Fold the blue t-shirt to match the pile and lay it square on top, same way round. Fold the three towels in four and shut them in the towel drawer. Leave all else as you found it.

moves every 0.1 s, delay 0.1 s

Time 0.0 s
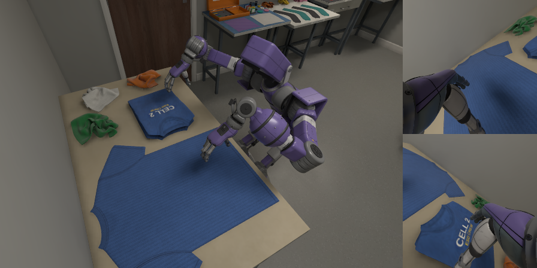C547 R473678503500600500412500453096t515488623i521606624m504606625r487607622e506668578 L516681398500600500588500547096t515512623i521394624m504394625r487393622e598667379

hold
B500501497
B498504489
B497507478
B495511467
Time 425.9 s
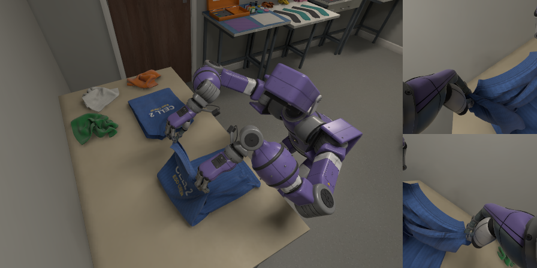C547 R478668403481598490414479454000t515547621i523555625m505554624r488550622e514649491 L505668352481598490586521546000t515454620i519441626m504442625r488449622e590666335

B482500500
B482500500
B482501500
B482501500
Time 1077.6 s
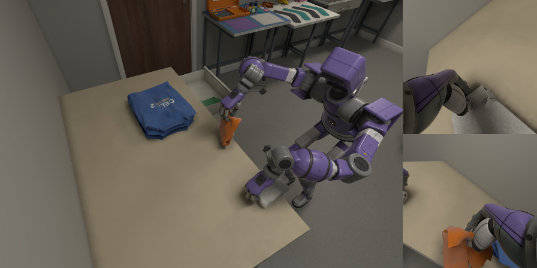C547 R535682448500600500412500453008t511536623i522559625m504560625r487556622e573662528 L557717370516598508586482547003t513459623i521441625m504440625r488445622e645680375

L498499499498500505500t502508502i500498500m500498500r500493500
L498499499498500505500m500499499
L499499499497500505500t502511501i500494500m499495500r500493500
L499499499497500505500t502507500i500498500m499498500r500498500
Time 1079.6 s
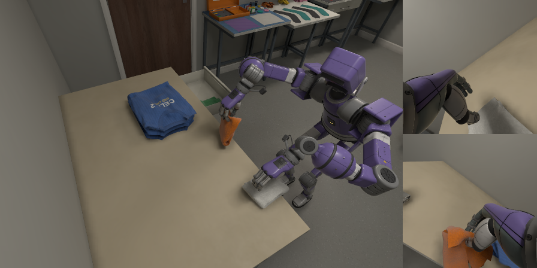C547 R535682448500600500412500453008t511536623i522559625m504560625r487556622e573662528 L562699372473595485583531546047t515484625i521422625m504422625r487421621e664681363

L523501513493500511500r500498500e524507492
L523500513494500511500t500502500i500498500m500498500r500498500
L523500514495500511500
L523501514495500510500t500502500i500498500m500498500r500498500
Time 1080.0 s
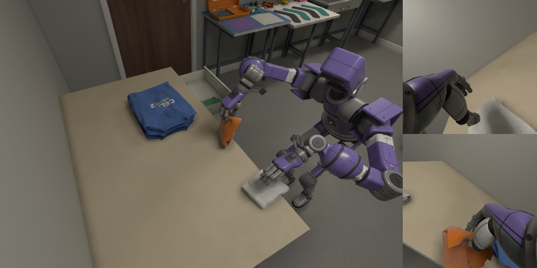C547 R535682448500600500412500453008t511536623i522559625m504560625r487556622e573662528 L571698378455586476576551541052t515487625i521420625m504419625r487419621e674685359

L523501514495500509500r500499500
L523501514495500509500r500499500
L521501512496500508500
L517501510496500506500
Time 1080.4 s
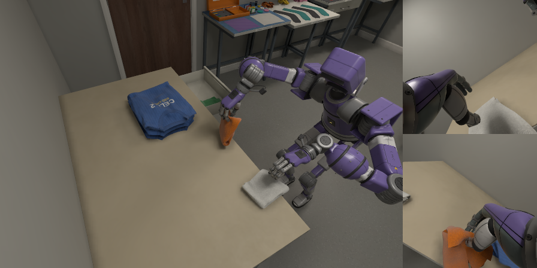C547 R535682448500600500412500453008t511536623i522559625m504560625r487556622e573662528 L580698383444577470567564537055t514488625i521418625m504418625r487417621e681689358

L512501507497500504500e508501499
L508501505498500503500
L504500503
hold
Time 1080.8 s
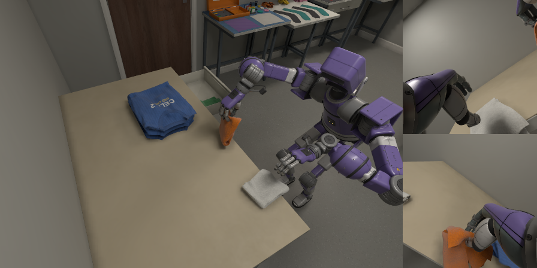C547 R535682448500600500412500453008t511536623i522559625m504560625r487556622e573662528 L585698386438571466562570534055t514488625i521418625m504418625r487417621e685690358

L500500500
hold
hold
L502502500500500501500t501501500i500499500m500499500r500499500
L504504501t501502500i500498500m500498500r500498500
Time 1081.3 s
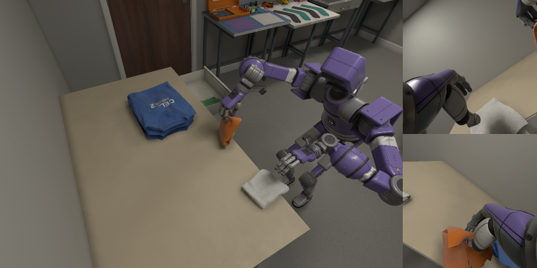C547 R535682448500600500412500453008t511536623i522559625m504560625r487556622e573662528 L586698386438571466562570534055t514488625i521418625m504418625r487417621e685690358

L507508501499501502500
L509510501498501502500t500503500i499498500m500498500r500498500
L511512501498500503500
L512515503498500504500t500503500i500498500m500498500r500498500
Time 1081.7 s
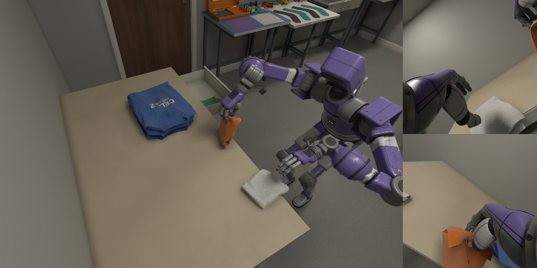C547 R535682448500600500412500453008t511536623i522559625m504560625r487556622e573662528 L588701387436569466561572533059t515490625i521416625m504416625r487415621e688692358

L512517502498500504500i500498500
L511518501498500504500t500502500i500498500m500498500r500498500
L508519501498500504500i500498500
L507520500497500504500
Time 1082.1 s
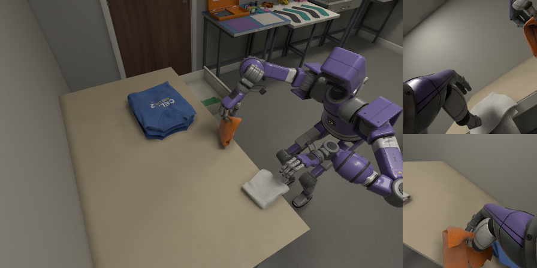C547 R535682448500600500412500453008t511536623i522559625m504560625r487556622e573662528 L593707387432564464556577531064t515493625i521414625m504414625r487413621e693696358

L505520500498500504500e506508502
L504520500498500503500
L504521500498500503500
L503521499498500503500
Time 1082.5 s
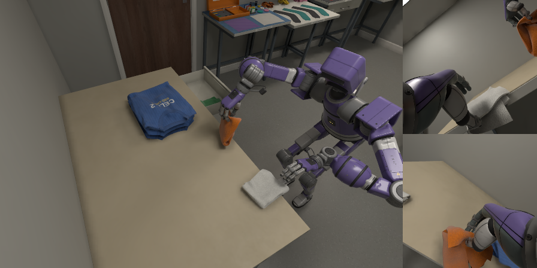C547 R535682448500600500412500453008t511536623i522559625m504560625r487556622e573662528 L595715387429559462552581528066t515494625i521412625m503413625r487412621e696700359

L502518499498500505500
L501515499497500506500r500501500
L498510498496500508500t500495500i500503500m501502500
L494505497495500509500t500499500i500502500m501501500
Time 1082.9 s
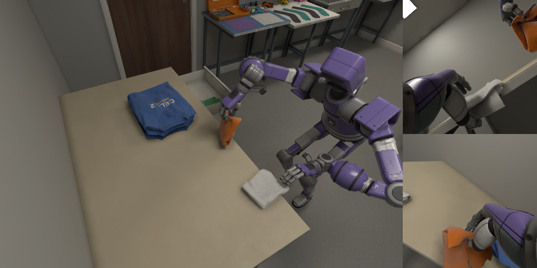C547 R535682448500600500412500453008t511536623i522559625m504560625r487556622e573662528 L596722387426554460548584526066t515494625i521412625m503413625r487412621e698705361

L492503496495500509500t500494500i500504500m500502500
L491502496496500507500t500501500i500501500m500501500r500501500
L493501496497500505500
L495500497498500504500i500499500
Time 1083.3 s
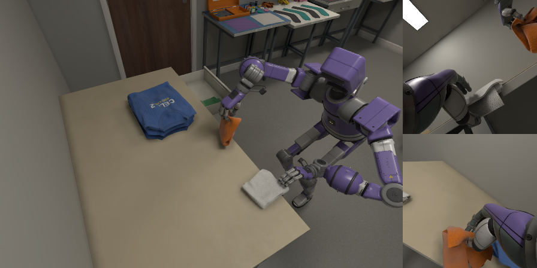C547 R535682448500600500412500453008t511536623i522559625m504560625r487556622e573662528 L593724385420541457536591519059t515490625i521416625m504415625r487413621e696709362

L497500498
hold
hold
hold
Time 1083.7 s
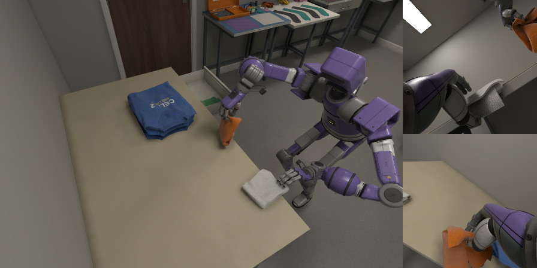C547 R535682448500600500412500453008t511536623i522559625m504560625r487556622e573662528 L591723385418538456533593518062t515492625i521415625m504415625r487414621e695710363

L500501500e498497499
L500503500
L499504501
L498506501r500501500
L496503499t500499500
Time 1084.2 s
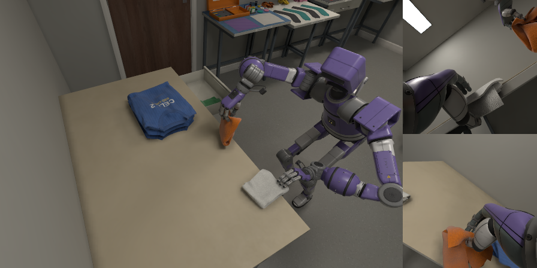C547 R535682448500600500412500453008t511536623i522559625m504560625r487556622e573662528 L591724385418538456533593518062t515492625i521415625m504415625r487414621e694709363

L495501498
L495499498
L497499498
hold
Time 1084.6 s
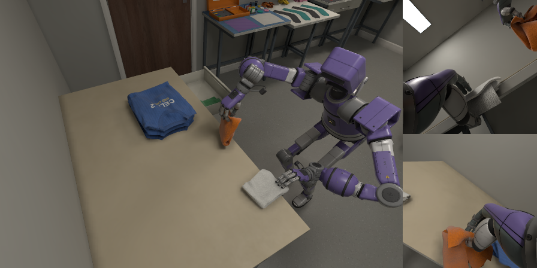C547 R535682448500600500412500453008t511536623i522559625m504560625r487556622e573662528 L589725384418538456533593518061t515491625i521415625m504415625r487415621e693710363

L500500499
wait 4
Li500501500r500504500
Lt500493500i500505500m500502500r500506500
Lt501486499i500508500m500504500
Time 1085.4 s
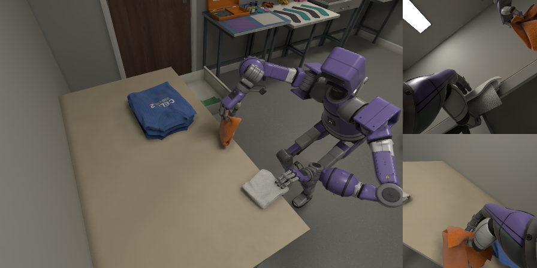C547 R535682448500600500412500453008t511536623i522559625m504560625r487556622e573662528 L589725384418538456533593518061t515491625i521415625m504415625r487416621e693710363

Lt501482498i500510499m500506499r500503500
L501499501t501484497i500510499m500508499r500505500
Lt500492498i500508499m500507499r500507500
Lt500498500i500504500
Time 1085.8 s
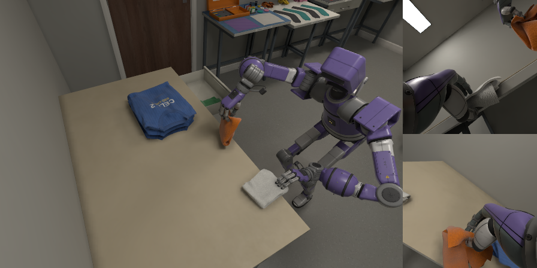C547 R535682448500600500412500453008t511536623i522559625m504560625r487556622e573662528 L589725384418538456533593518035t516473623i521426625m504421625r487422621e693710363

Lt499506501i500499500m500501500r500501500
L501500500t499511502i500495501m500498501r500496500
Lt499511502i500494501m500497501
Li500495501r500497500
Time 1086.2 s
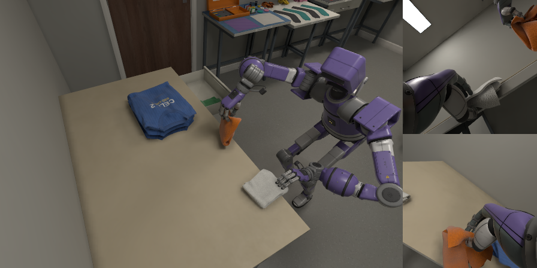C547 R535682448500600500412500453008t511536623i522559625m504560625r487556622e573662528 L589725384418538456533593518036t515476623i521427625m504425625r487425622e693710363

Li500498500
hold
hold
Lt500496499i500502500r500504500
L500499500t501489499i500505500m500502500r500506500
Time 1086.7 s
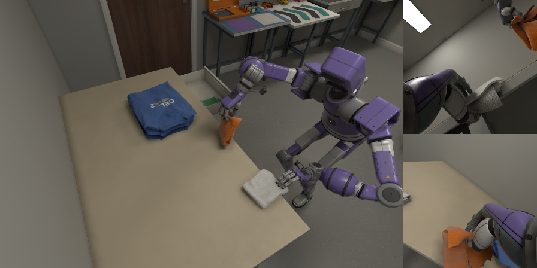C547 R535682448500600500412500453008t511536623i522559625m504560625r487556622e573662528 L589725384418538456533593518046t515483625i521423625m504423625r487422621e693710363

Lt501484497i500508499m500504499
Lt501484497i500509498m500505499r500503500
Lt500492499i500506499m500504500r500504500
Lt500499500i500502500r500503500
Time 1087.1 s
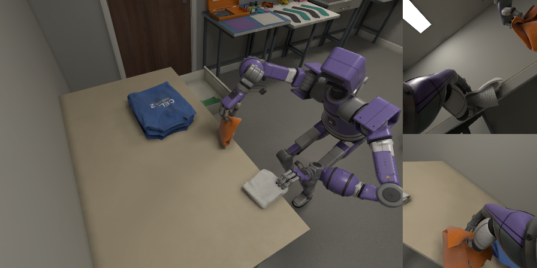C547 R535682448500600500412500453008t511536623i522559625m504560625r487556622e573662528 L589724384418538456533593518023t516467622i521431624m504427624r487428622e693710363

Lt500506501i500499500r500501500
L501500501t499509502i500499501m500501501r500499500
L501499501t499508502i500498501
Lt500504501r500502500
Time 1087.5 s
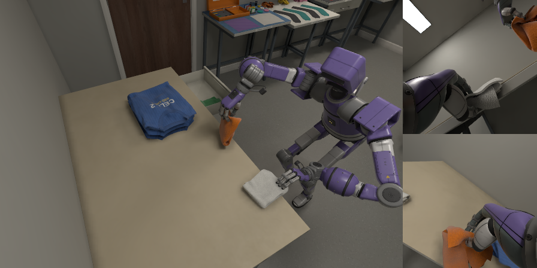C547 R535682448500600500412500453008t511536623i522559625m504560625r487556622e573662528 L590724384418538456533593518029t515473624i521430625m504428625r487429622e694710363

L501499500t501493499i500503499m500502499r500505500
Lt501486497i500507499m500504499
Lt501482495i500509498m500505498
Lm500505498r500502500
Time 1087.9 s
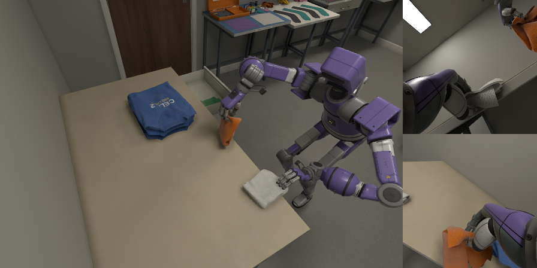C547 R535682448500600500412500453008t511536623i522559625m504560625r487556622e573662528 L590724384418538456533593518019t516466623i521434625m504431625r487433622e694709363

Lt501492498i500506499m500504499r500503500
L500499501
Lt500494499m500503500
L501499501t500493498i499507498m500504500r500502500
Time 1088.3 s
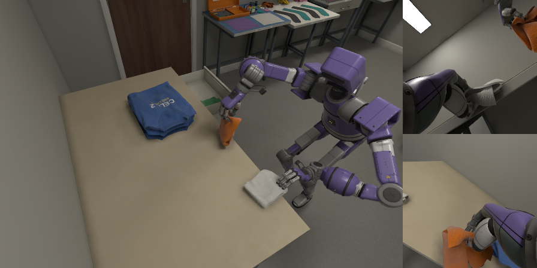C547 R535682448500600500412500453008t511536623i522559625m504560625r487556622e573662528 L590724384418538456533593518011t516461622i521436625m504434624r487436622e694709363

Lt500492497r500503500
Li500508498m500504499
Lt501491497
hold
L501499500r500501500
Lm500504499r500502500
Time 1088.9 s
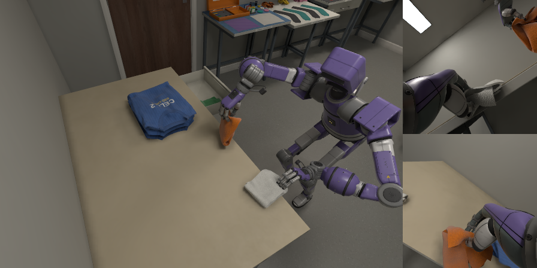C547 R535682448500600500412500453008t511536623i522559625m504560625r487556622e573662528 L590724385418538456533593518009t516461622i521437625m504436625r487438622e694709363

L501499500
Li499508498
hold
L501499501
Lt500490497
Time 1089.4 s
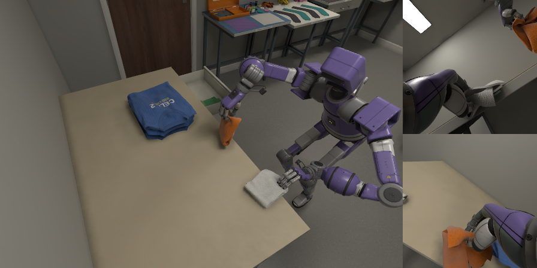C547 R535682448500600500412500453008t511536623i522559625m504560625r487556622e573662528 L591723385418538456533593518009t516461622i521437625m504437625r487440622e694709363

hold
Li500508498
Lm500504499r500502500
Lt501490496i500509497
Lt501489496
Lr500501499
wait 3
L500498500
L499495499501500499500
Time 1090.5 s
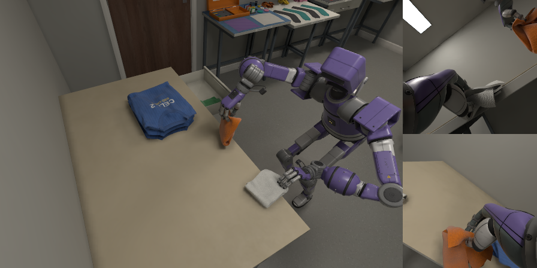C547 R535682448500600500412500453008t511536623i522559625m504560625r487556622e573662528 L591723385418538456533593518008t516461622i521437625m504437625r487441622e694709363

L499492499501500498500
L498489499502500497500
L497487499502500496500
L496484498503500495500
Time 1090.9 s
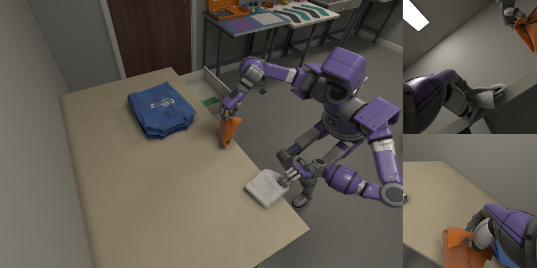C547 R535682448500600500412500453008t511536623i522559625m504560625r487556622e573662528 L590720385420541457536591520008t516461622i521438625m504438625r487441622e695708362

L495484498503500495500
L493483497503500494500e495486495
L492485496503500494500e493485495
L491485496503500494500
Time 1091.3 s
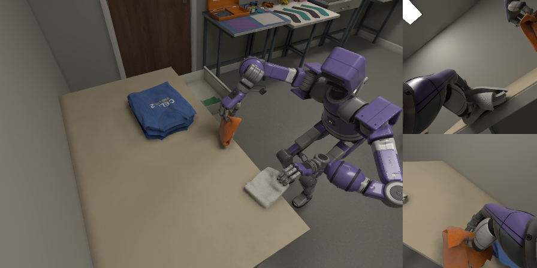C547 R535682448500600500412500453008t511536623i522559625m504560625r487556622e573662528 L588714384423548459542588523008t516461623i521438625m504438625r487441622e694703361

L490487495504500493500
L488487495504500493500
L488489494504500493500
L487491494503500493500m500504499
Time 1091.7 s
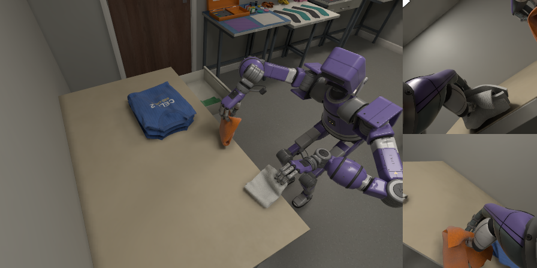C547 R535682448500600500412500453008t511536623i522559625m504560625r487556622e573662528 L584709382428558462551581528008t516461623i521438625m504438625r487441621e690698359

L486492494504500493500
L487494495504500493500
L489498495503500495500r500501500
L491504496502500496500
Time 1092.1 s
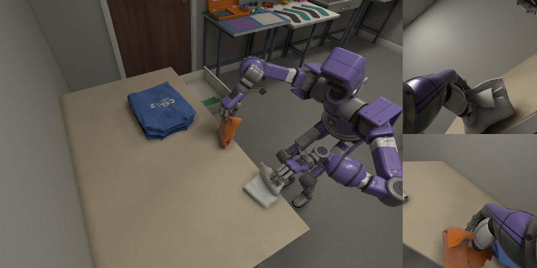C547 R535682448500600500412500453008t511536623i522559625m504560625r487556622e573662528 L579706380435567465559574532008t516462623i521438625m504438625r487441621e686695359

L494511497
L496514498
L498515499
L499512499e500501500
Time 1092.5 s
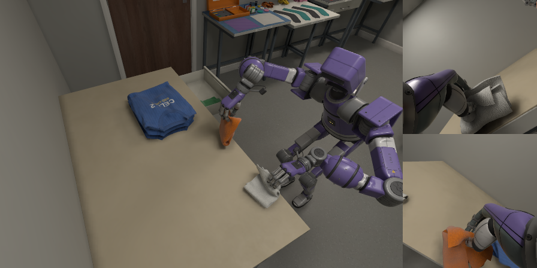C547 R535682448500600500412500453008t511536623i522559625m504560625r487556622e573662528 L576710379437569466561572533008t516462623i521438625m504438625r487442622e684696359

L500510500e500501500
L500507500
hold
hold
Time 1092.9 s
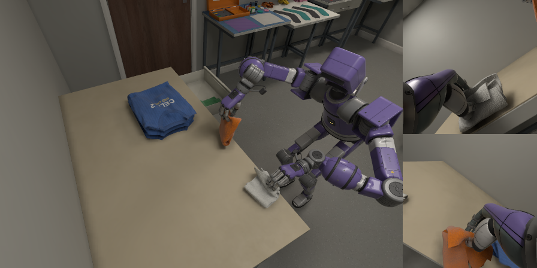C547 R535682448500600500412500453008t511536623i522559625m504560625r487556622e573662528 L576714378436569466561572533008t516461623i521438625m504438625r487442622e684697359

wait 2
R500500500500498500500 L499500500
R499500501500496500500 L499498500501500499500
R498500502500493500500 L499496500501500497500
R498500502500490500500 L499494500502500496500
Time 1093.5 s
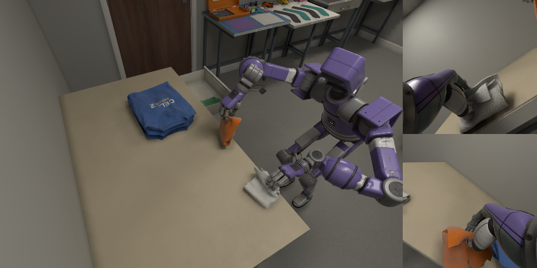C547 R535682448500600500414500449008t511536623i522559625m504560625r487556622e573662528 L576713378437570466561572534008t516461623i521438625m504438625r487442622e684696359

R498500503500487500500 L499491500502500496500
R497500504500485500500 L499489500502500496500
R497500504500484500500 L498487500502500496500
R497500504500484500500 L497487500503500496500
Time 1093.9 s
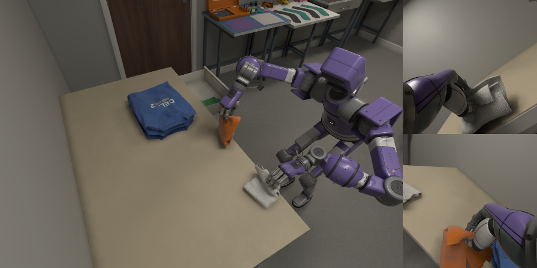C547 R534682449500600500425500434008t512536623i522559625m504560625r487555622e573664531 L576710378441574468565567535008t516462623i521438625m504438625r487442622e683694359

R497500504500484500500 L497488499503500495500
R496500505500485500500 L498488499502500495500
R496500505499484500500 L498486498502500495500
R497500505499484500500 L497487499503500495500
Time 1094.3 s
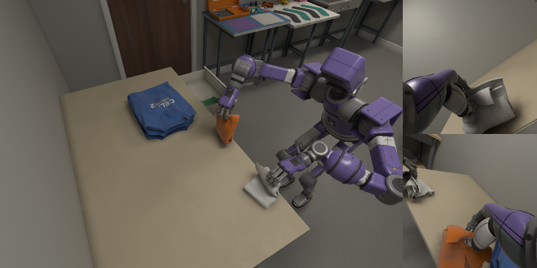C547 R533682451500600500442500419008t513536624i522559625m504560625r487555622e573666532 L575705378446579471570561537008t516462623i521438624m504438625r487442622e681690358

R497500506500484500500 L497487499503500495500e495486499
R496500506501484500500 L496487499503500495500
R496500506501484500500 L495486497503500494500
R496500506501484499500e500497496 L494487497504500493500
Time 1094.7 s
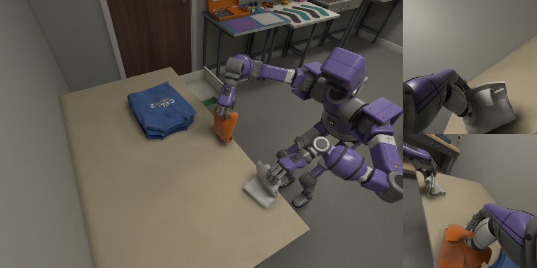C547 R531682454499600500462500407008t514537624i522560625m504559625r487555622e573667533 L574700378452584474574554540008t516462623i521438624m504438625r487442622e678685358

R496500506501484499500 L494487496504500493500
R496499507501484500500 L493486497504500493500
R496500507501484500500 L492485496504500493500
R495500508501484500500 L490485496504500493500
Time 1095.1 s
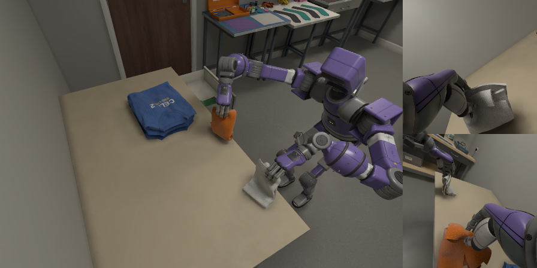C547 R530682456500600501481501402008t515537624i522560625m504559625r487555622e572667530 L572695377460589479578546542008t516462623i521438624m504438625r487442622e674680359

R495500508501484500500 L490486494503500493500
R495500508501484500500 L489486494503500493500
R495500508502485500500 L488486494504500493500
R495500509502484500500t501519493 L487485494504500493500
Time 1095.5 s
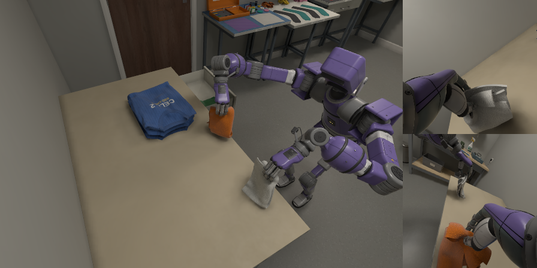C547 R528682459500600502504502400008t516537624i522560625m504559625r488554622e572666526 L568689375469594483582535544008t516462623i521438624m504439625r487442622e668676361

R494500509501484500500 L487485493504500493500
R495500509501485500500 L488486493504500493500
R496499508501486500500i498487496 L488487494503500494500
R496499507501488501500r500499500 L490489495502500495500
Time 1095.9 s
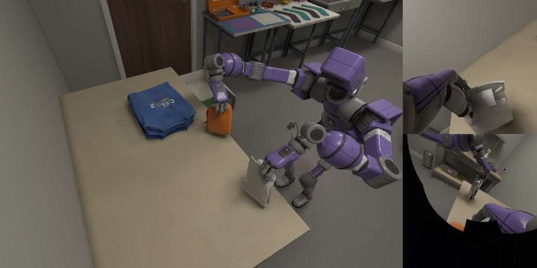C547 R525682463499600504528504404007t517537624i522561625m504559625r488554622e572663518 L562683372480598490586522546008t516462623i521438624m504439625r487442622e660671365

R497500505501491500500m501494498 L493492496502500497500
R498500504501494500500i500486495 L495494497501500498500
Rt500519492m500494498 L497497499
hold
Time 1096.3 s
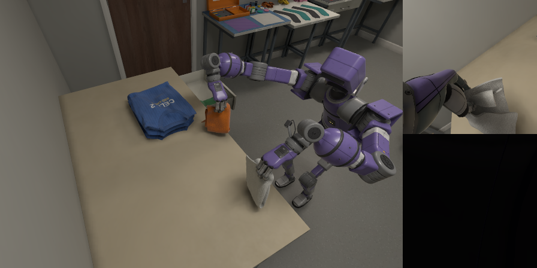C547 R524682465498600504539504408007t517537624i521561626m504558625r488554622e573659511 L560680371485598492587517546008t516462623i521438624m504439625r487442622e656667368

hold
Ri499486495 L500500499
hold
Rr500499500
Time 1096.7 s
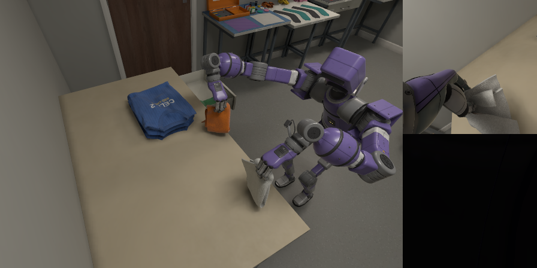C547 R524682465498600505539505408007t517537624i521561626m504558625r488554622e573659511 L560680371485598492587518546008t516462623i521438624m504439625r487442622e655667368

R500500500500499500500
hold
B504500500
B515500499
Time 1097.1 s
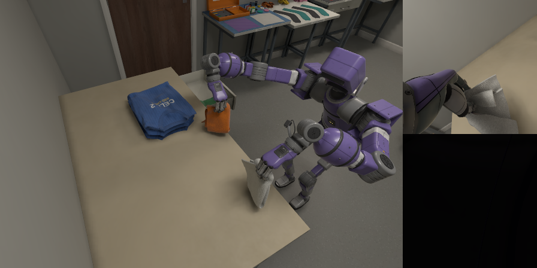C547 R524682465498600504540505408007t517537624i521561626m504558625r487553622e574659510 L559680371484598492587518546008t516462623i521438624m504439625r487442622e655667368

L499500500 B530500497
L497502499501500499500 B539499496
Le502495500 B535499496
B520500498
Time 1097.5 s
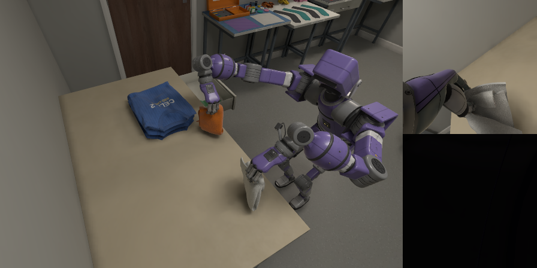C547 R513683461498600505539505408007t517537624i521561626m504558625r487553622e565659507 L547681366485599492587517546008t516462623i521438624m504439625r487442622e645667364

hold
hold
hold
hold
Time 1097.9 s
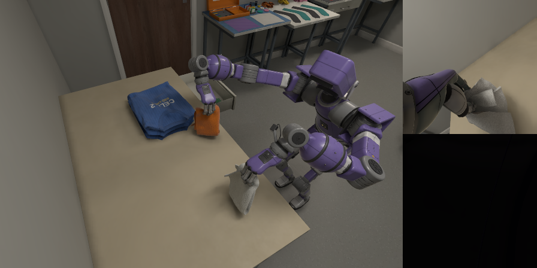C547 R511682460498600504539505408007t517537624i521561626m504558625r487553622e560659504 L545680365485599492587517546008t516462623i521438624m504439625r487442622e641666361

hold
hold
hold
hold
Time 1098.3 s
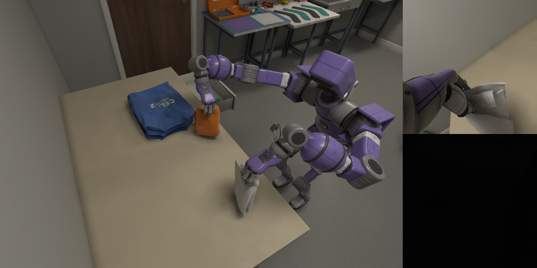C547 R511682460498600504539505408007t517537624i521561626m504558625r487553622e561659505 L545680365485599492587517546008t516462623i521438624m504439625r487442622e641666361

hold
hold
hold
hold
